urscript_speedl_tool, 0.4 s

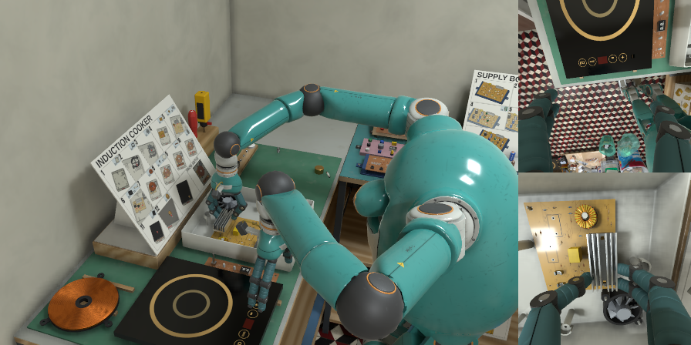R -92 914 1160, -4 100 0, -95 -4 31, 30, tips 0 -24 145, 12 23 147, -12 22 146. L 34 778 763, 1 100 1, 48 -1 88, 126, tips 0 75 145, 12 -74 147, -12 -74 147. Base. Camera 976, 0 55 83, 100 -1 0

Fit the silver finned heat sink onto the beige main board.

speedl(in_tool([0.000, -0.001, 0.005, 0.00, 0.00, 0.00]), a=5) # right
rq_move(225) # right
set_thumb([0.000, 0.000, 0.000]) # right
set_index([0.000, 0.000, 0.000]) # right
set_middle([0.000, 0.000, 0.000]) # right
speedl(in_tool([0.000, 0.000, 0.000, 0.00, 0.00, 0.00]), a=5) # left
rq_move(0) # left
set_thumb([0.000, 0.000, 0.000]) # left
set_index([0.000, 0.000, 0.000]) # left
set_middle([0.000, 0.000, 0.000]) # left
set_base([0.000, 0.000, 0.000])
